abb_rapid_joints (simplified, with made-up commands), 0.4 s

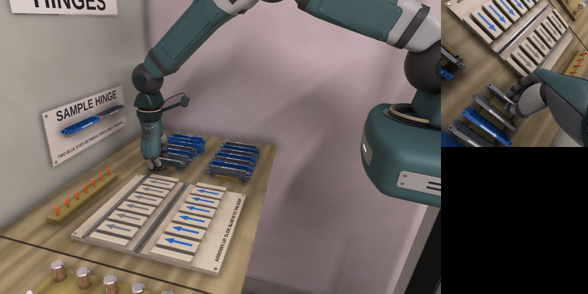R joints -5 61 74 45 -92, 640 20 33, 8 -60 -80, -10 79 -60, 14, tips 15 32 124, 24 61 126, 6 61 125. Torso joints 635. Base. Camera 215 647 414, 34 -85 -41, -92 -39 4
MoveAbsJ [-5.4,60.6,73.9,45.5,-92.1], v10, fine, tool0;
g_MoveTo 13.8;
Set_thumb [15.2,32.3,124.4];
Set_index [23.6,61.2,125.6];
Set_middle [6.1,61.1,125.3];
Set_torso [634.7];
Set_base [0.0,0.0,0.0];

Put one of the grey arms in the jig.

MoveAbsJ [-5.1,60.9,73.8,45.3,-92.3], v10, fine, tool0;
g_MoveTo 3.7;
Set_thumb [15.2,33.3,124.8];
Set_index [23.7,52.7,125.8];
Set_middle [6.1,52.1,125.4];
Set_base [0.1,0.0,0.0];
